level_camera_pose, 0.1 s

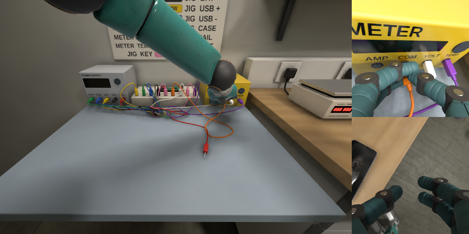R 523 35 52, 34 94 0, 56 -20 -80, 19, tips 0 -19 146, 12 18 147, -12 17 147. L 187 225 509, 35 58 74, 94 -23 -25, 0, tips 0 4 143, 12 2 142, -12 -14 148. Base. Head 24 31. Camera 268, 0 52 86, 100 0 0
R631509263534594500556480420019t500500500i500500500m500500500 L547556377535558574594477475000t500500500i500500500m500500500 B500500500 E500500

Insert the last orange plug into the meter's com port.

Ri500500499 L547556379525562574596492474000t500472481i500514491m500531484 E499501
